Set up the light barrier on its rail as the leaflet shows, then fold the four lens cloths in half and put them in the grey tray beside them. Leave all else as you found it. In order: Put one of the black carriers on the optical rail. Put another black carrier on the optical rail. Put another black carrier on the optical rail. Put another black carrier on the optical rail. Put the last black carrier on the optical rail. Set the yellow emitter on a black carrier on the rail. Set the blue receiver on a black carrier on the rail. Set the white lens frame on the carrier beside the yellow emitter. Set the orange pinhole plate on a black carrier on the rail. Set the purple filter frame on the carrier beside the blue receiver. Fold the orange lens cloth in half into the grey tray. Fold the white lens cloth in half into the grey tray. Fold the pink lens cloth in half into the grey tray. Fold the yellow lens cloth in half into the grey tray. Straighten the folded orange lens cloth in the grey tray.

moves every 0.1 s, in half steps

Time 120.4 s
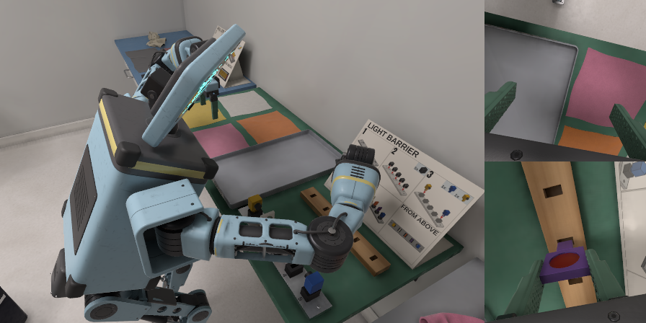C539 R580687420500600500588500547047e546641352 L466642500500600500455500589110e417617552

R471448482
R457458472
R450474463
R445484460500500502500
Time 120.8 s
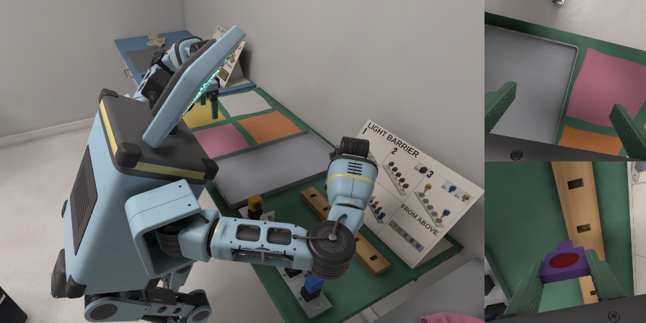C539 R572678415501600500588500547047e544637344 L466642500500600500455500589110e417617552

R447490456
R452496449
R459500444
R464502439
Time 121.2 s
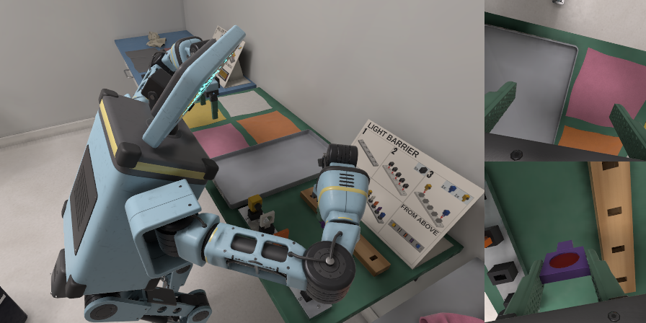C539 R561676404501600500588500547047e540637331 L466642500500600500454500589110e417617552

R468502436
R468502436
R464502439500500502500
R457504442e462494439
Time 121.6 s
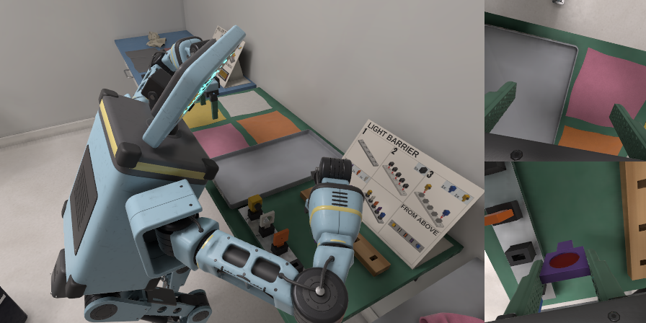C539 R554677390500600500588500547047e533638317 L466642500500600500454500589110e417617552

R452506451
R447512456
R450518463
R455518470
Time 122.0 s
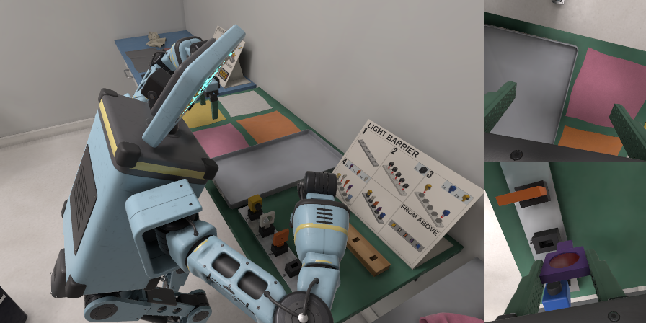C539 R542680380500600500588500547047e525638306 L466642500500600500454500589110e417617552

R464516479
R476510488
R487506492
hold
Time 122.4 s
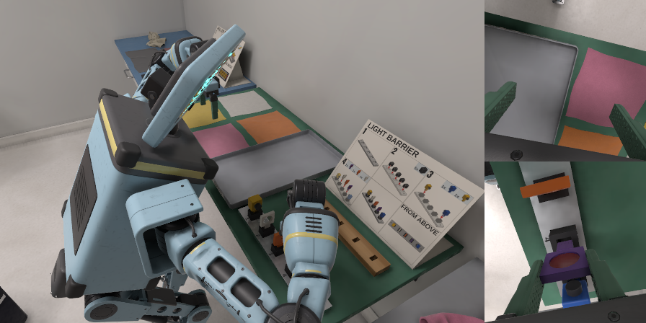C539 R537682376500600500588500547047e521639302 L466642500500600500454500589110e417617552

hold
hold
R500502500
R500506500
R500508500
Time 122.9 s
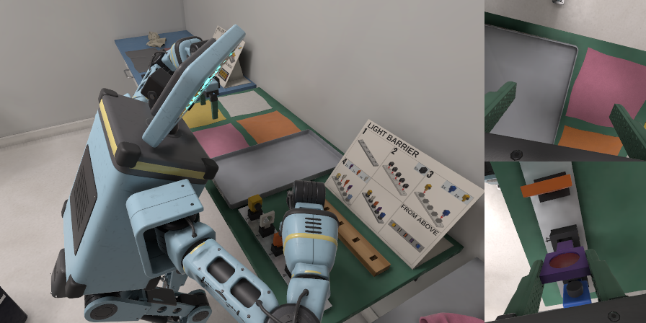C539 R537683376500600499588501547047e521639302 L466642500500600500454500589110e417617552

R500510500
R500510500
R500510500
R500510500
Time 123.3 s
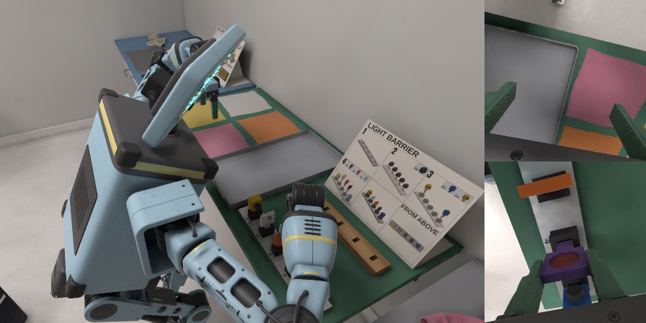C539 R537685376500600500588500547047e521639301 L466642500500600500454500589110e417617552

R498510500
R500508500
R500508500
R500510500
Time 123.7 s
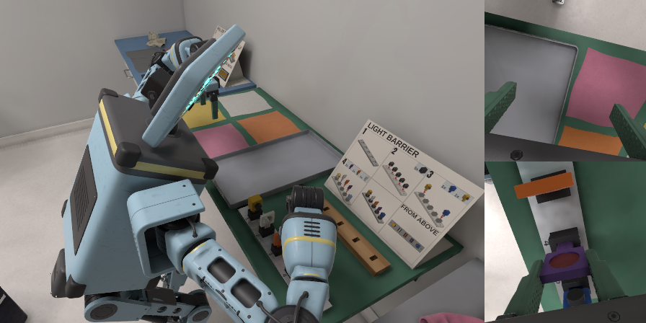C539 R536687376500600500588501547047e521640301 L466642500500600500454500589110e417617552

R500510500
R500510500
R500510500
R500510500
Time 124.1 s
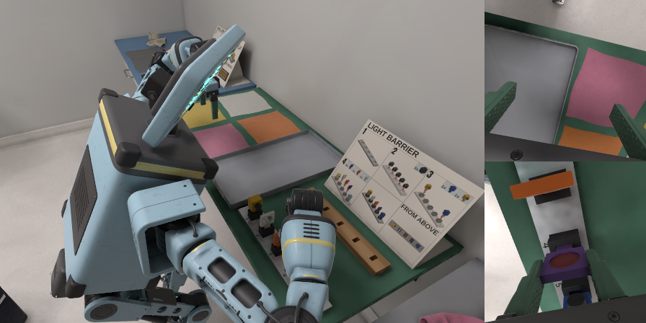C539 R536689376500600500588500547047e521641301 L466642500500600500454500589110e417617552

R500510500
R500500500
hold
hold
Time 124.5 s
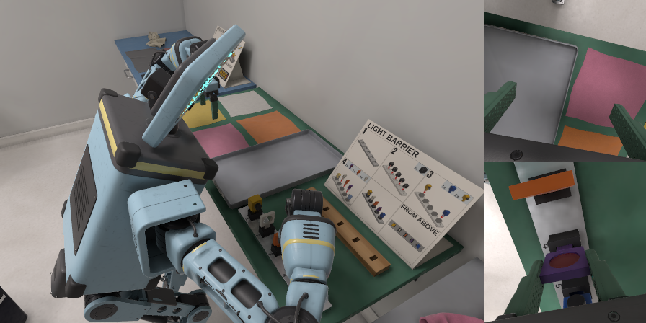C539 R536690376500600500588500547047e521641301 L466642500500600500454500589110e417617552

hold
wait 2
R500500500500500500519
hold
hold
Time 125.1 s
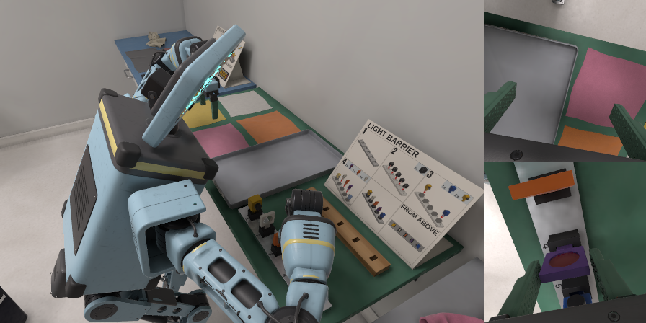C539 R536690376500600500588500547063e521641301 L466642500500600500454500589110e417617552

hold
hold
R500492500 L502502502500498500500
R500484500 L507504503500494500496
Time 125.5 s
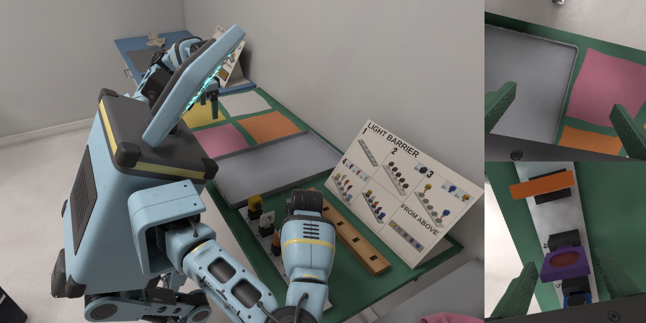C539 R536689376500600500588500547066e521641301 L466642500500600500454500589110e417617552

R502466500 L515508508500486500500
R503450504 L522510511500480500492
R503442518 L529512516500474500500
R502440536 L535516519500470500495
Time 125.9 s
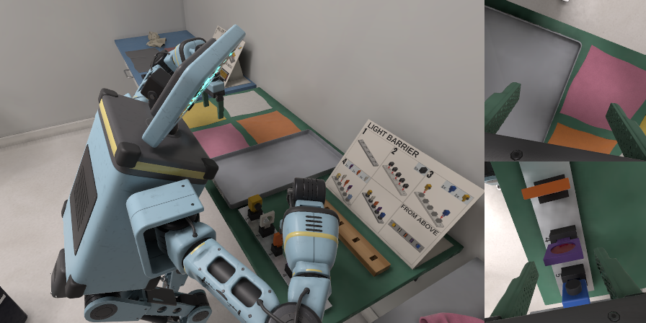C539 R537679378500600500588500547066e523639303 L471644503500600500442500581101e419618552

R503446556 L537518519500470500500
R503458570 L537518519500468498496
R502468577e550482575 L537518519500468498500
R500474579e544478576 L535518519500468500495
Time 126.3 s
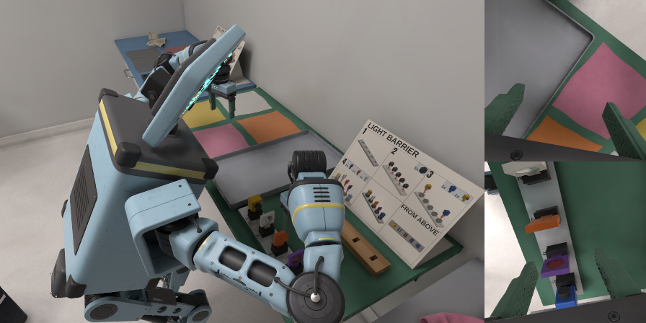C539 R537669392500600499588501547066e534635318 L479648507500600500424500565092e422619552

R502480579 L535518519500468500500
R502486581e532482578 L537516519500468500495e512496496
R503490583e526480579 L537516519500470498500e514498496
R503496583e522478576 L535516519500470498496e516506498
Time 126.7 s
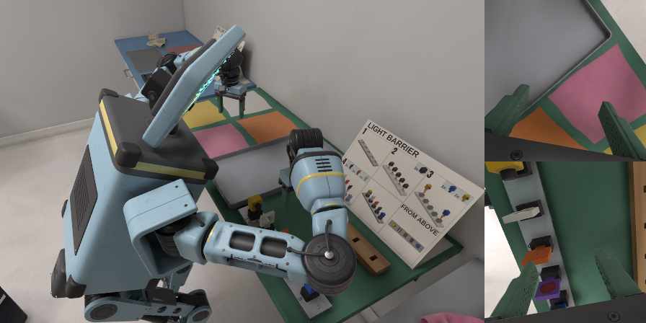C539 R538666410499600499588501547066e542631335 L487652511500600500411500545082e425620551

R505500582502500498500e516480576 L535518519500468500500e516506498
R504502580502500498497 L537518519500468500495e517502495
R505500582 L537518519500468500500
R505500582 L537516519502468498495
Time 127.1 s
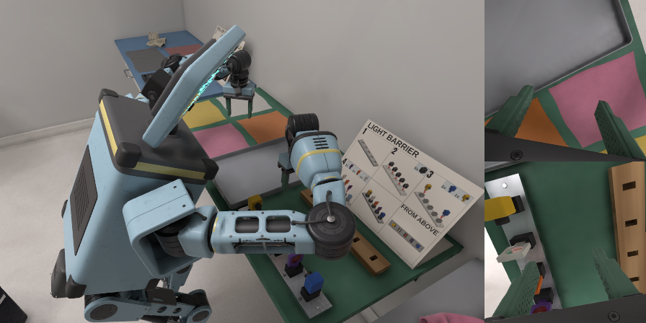C539 R538666428500600500588500547063e545628353 L495656515499600499402499521073e429621550

R504502580500502498500 L535518519502468498500
R505502582500502498495 L535518519500468500496
R505500582 L535518517500468500500
R505502582 L537518519500468498495
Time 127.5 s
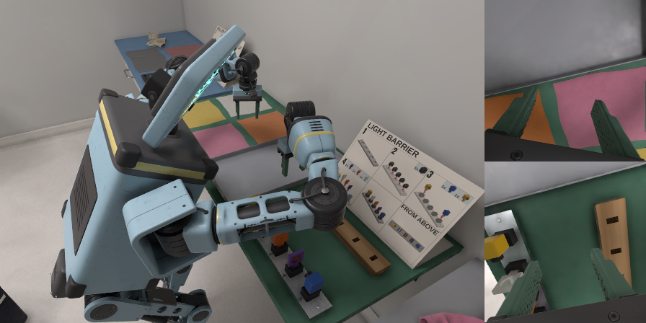C539 R540666446500600499589500546058e545627371 L503660518499600500400499497064e434622549

R506502580 L537516519500470498500
R507502582502500500495 L535516519500468500495
R507502582 L535516519500468500500
R506502580502500498497 L535518519500470500497
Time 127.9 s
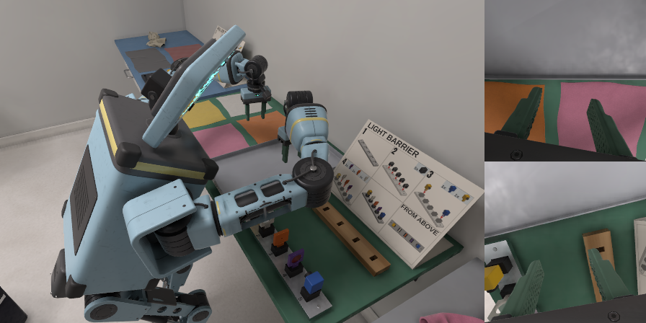C539 R541666464499600500589501546053e540627388 L512664523500600500404500473054e439623547

R505502570 L533516515500474500500
R505502560 L526512512502476498500e517496491
R504502542 L520508509502482498500
R502500526 L511504506500490500500
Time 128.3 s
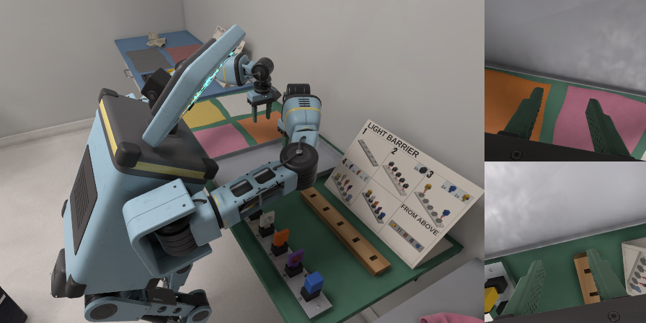C539 R542667477500600500589500546050e534626402 L517667525500600500410500456051e443623545

R502500512 L504502501500496500500
L502500500
R500500500500502500500
hold
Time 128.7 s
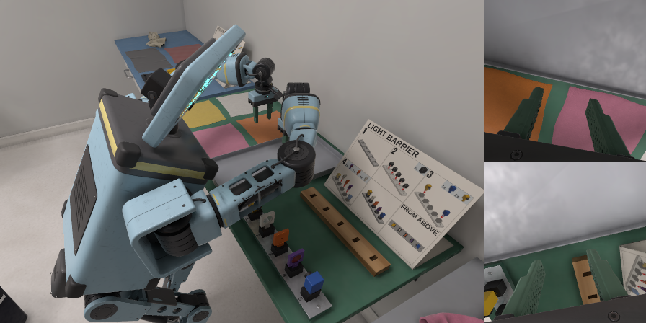C539 R542667479500600500589500546050e533626403 L518667526500600500411500454051e444623545

hold
hold
B501502500
B503506500
B505510500
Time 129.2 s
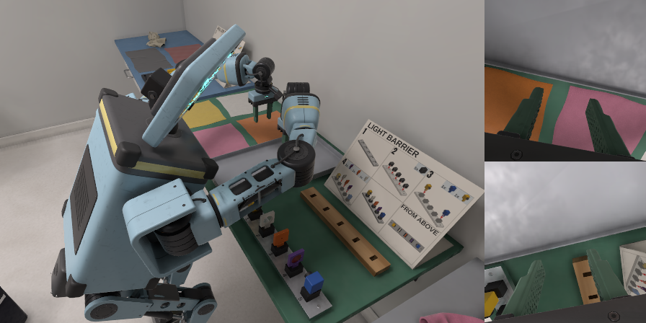C539 R542667480500600500589500545050e533626404 L518667526500600501411500454051e444623546

B508515500
B510519500
B512523500
B514527500
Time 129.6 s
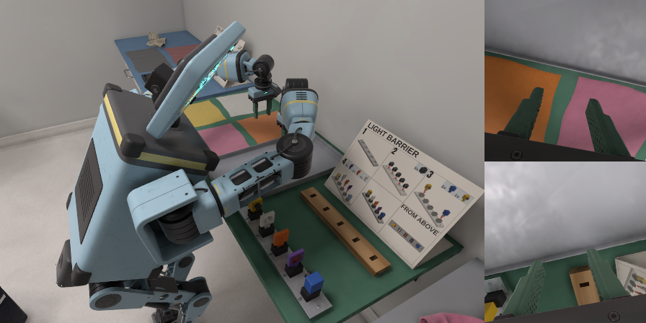C539 R542667489500600500589500545050e533626413 L518667536500600500411500454051e444623555

B515530500
B516532500
B517534500
B518535500
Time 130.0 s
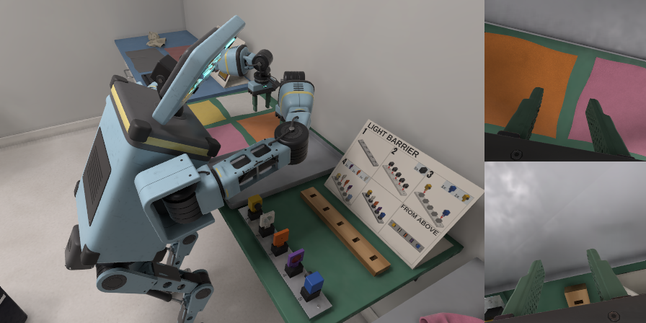C539 R542667504500600500589500545050e533626429 L518667551500600500411500454051e443623570

B519537500
B520537500
R500500500 B520537500
B519536500
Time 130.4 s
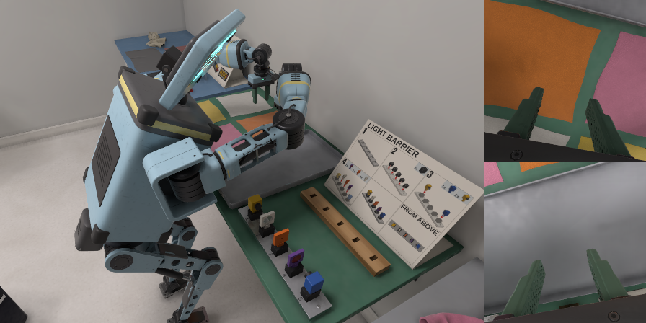C539 R542667523500600500589500545050e533626447 L518667570500600500411500454051e444623589

B518535499
B517534499
B516532500
B514529500
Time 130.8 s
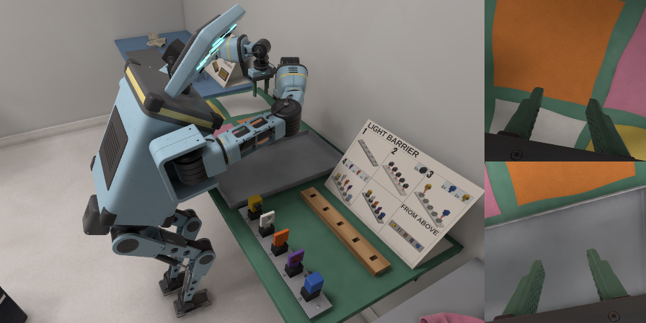C539 R542667540500600500589500545050e533626464 L518667587500600500411500455051e444623606

B513525500
B511521500
B509518500
B507514500
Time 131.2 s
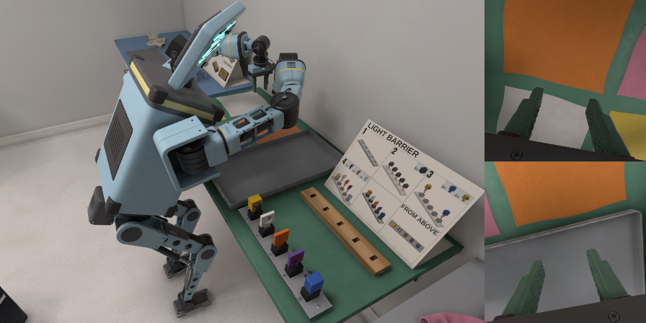C539 R542667551500600500589500545050e533626475 L518667598500600500411500455051e443623617

B505510500
hold
hold
hold
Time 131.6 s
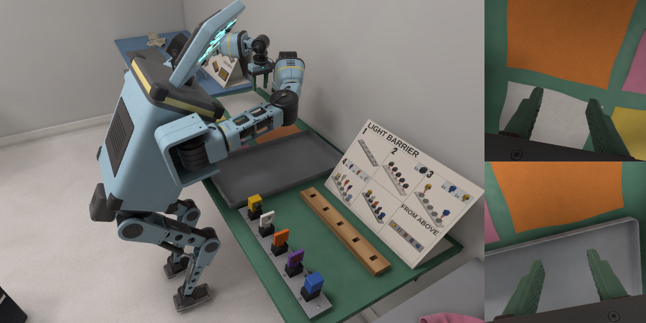C539 R542667554500600500589500545050e533626478 L518667601500600500411500455051e443623620

hold
hold
hold
hold
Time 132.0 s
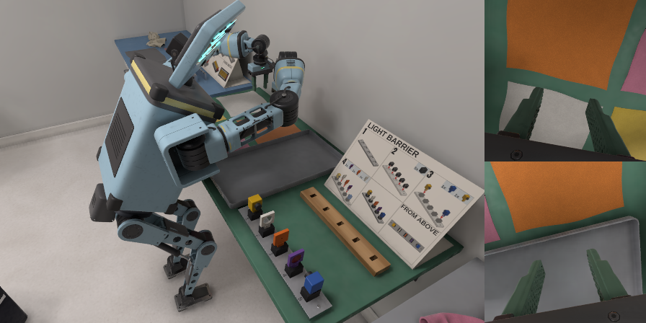C539 R542667553500600500589500545050e533626478 L518667600500600500411500455051e443623619

hold
R500506502 L500506502
R499514506 L501514504
R500526510 L499528508
R500536512 L498540512
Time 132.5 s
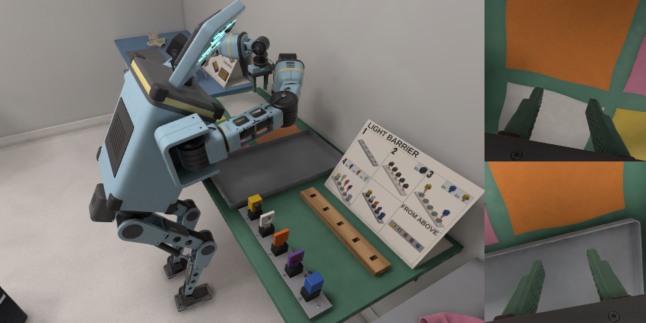C539 R542670555500600500589500545050e533628479 L518670601500600500411500455051e443625620

R498550514 L498552514
R498558516 L500558516
R500560516 L500562514
R500562512 L500564512
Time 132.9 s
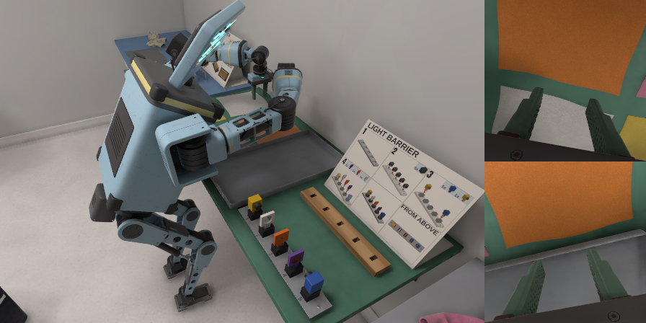C539 R541682558500600500589500545050e532634482 L518682604500600500411500455051e442631621

R499564508 L499564508
R501564506 L499564506
R501564504 L499564504
R500560502 L500562502
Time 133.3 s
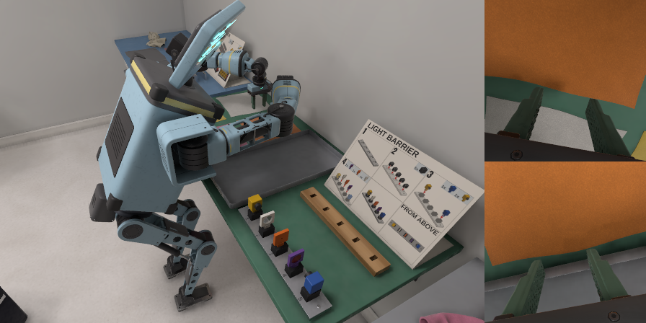C539 R541696559500600500589500545050e531641483 L517697606500600500411500455051e442637622

R498554500 L500556502e500518500
R500544500 L500546500
R500530500 L500530500
R500518500 L500518500
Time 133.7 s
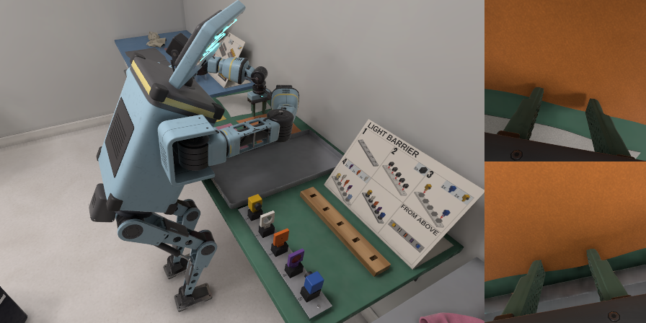C539 R541706560500600500589500545050e531646483 L517707606500600500411500455051e442641622

R500508500 L500508500
hold
hold
hold
R500502500 L500502500
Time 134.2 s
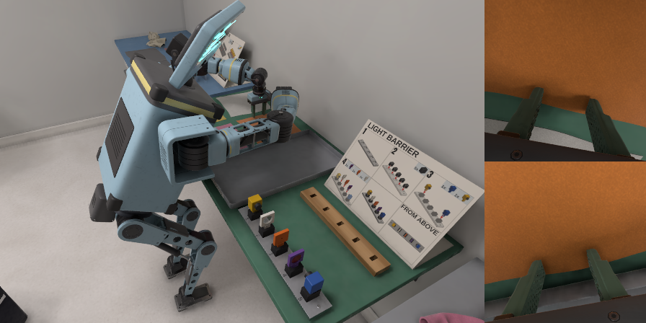C539 R541707560500600500589500545050e530647483 L517708606500600500411500455051e442642622

R500504500 L500504500
R500506500 L500506500
R500508500 L500506500
R500508500 L500506500
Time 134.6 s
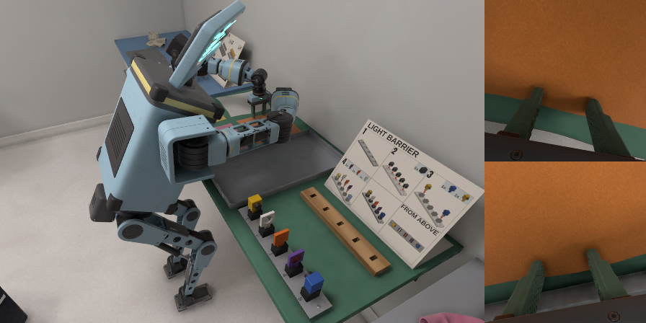C539 R541708560500600500589500545050e530648483 L517709606500600500411500455051e442642622

R500508500 L500508500
R500508500 L500508500
R500508500 L500508500
L500508500
L500508500500500500497
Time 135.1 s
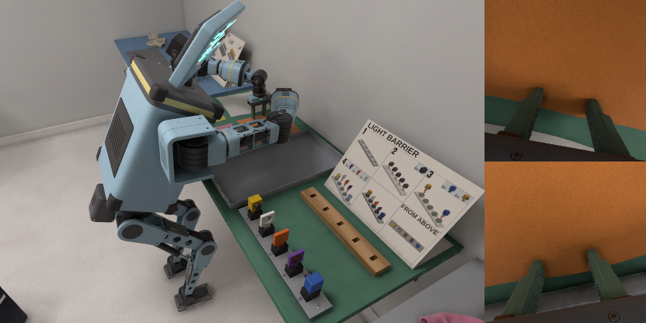C539 R541708560500600500589500545050e530648483 L517710606500600500411500455051e442643622

hold
hold
hold
hold
R500508500500500500490 L502508502500500500494
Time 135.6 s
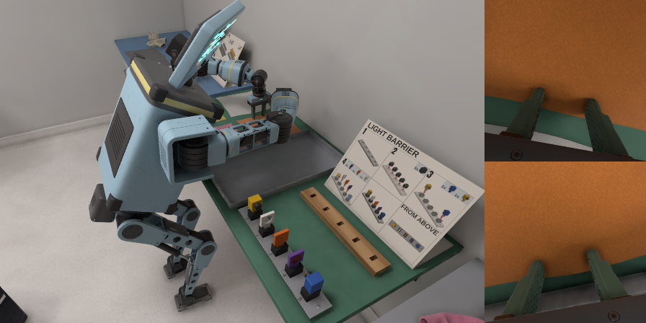C539 R541708560500600500589500545050e530648483 L517710606500600500411500455048e443643622

R500508500500500500490
L502506502
R502508500498500500503
R502508500498500500495 L502508502500500498492
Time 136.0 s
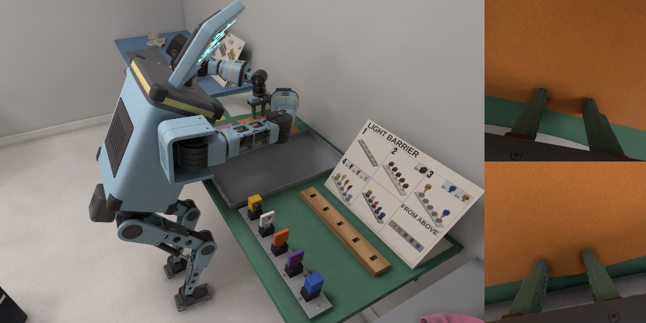C539 R541709560500600500589500545043e530648483 L517710606499600500411499455043e443643622

hold
hold
hold
R502508500500500500492 L502506502500500500494
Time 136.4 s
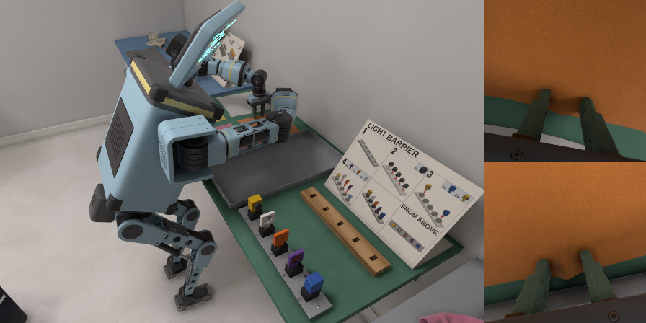C539 R541709560500600500589500545030e530648484 L517710606500600500411500455030e443643622

hold
L502508502
hold
R502508500500500500494 L502508502500500500493
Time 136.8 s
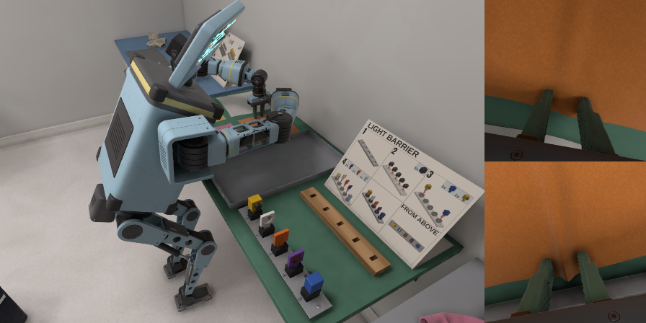C539 R541709560500600500589500545024e530648483 L517710606500600500411499455024e443643622

hold
hold
L500506502
R502510500498500500492 L500506502500502498493
L502508502
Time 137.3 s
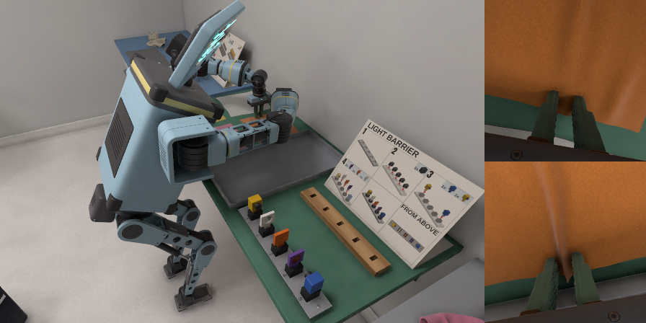C539 R541709560500600500589500545017e530648484 L517710605500600499411500455018e442643622

R500508498 L503508504502500500500
hold
R502508500500500500495 L503508504500500500493
hold
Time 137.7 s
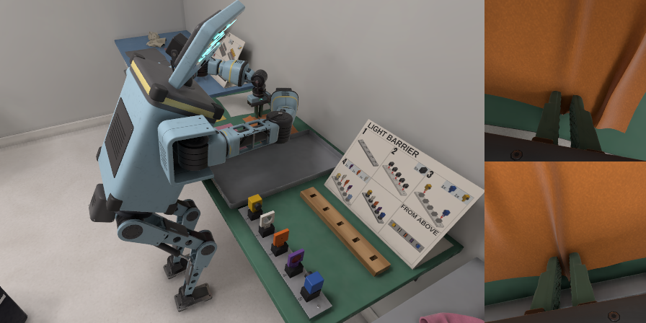C539 R541709560500600500589500545012e530648483 L517710605500600500411500455012e443643622

L500506502
hold
R502508500500500500495 L501508504500500500495
hold
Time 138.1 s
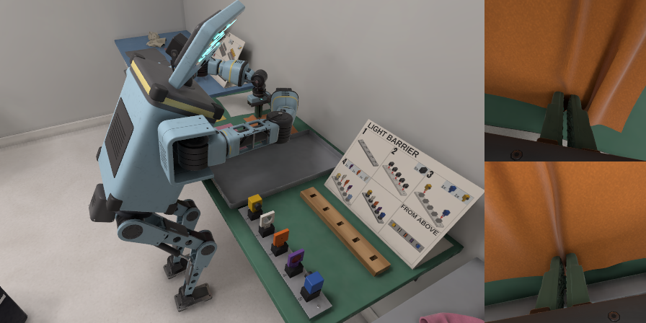C539 R541709560500600501589500545004e530648483 L517710605500600499411500455005e443643622

R502508498498500500504 L501508504502500500503
hold
R502508500500500500495 L501508504500500500495
hold
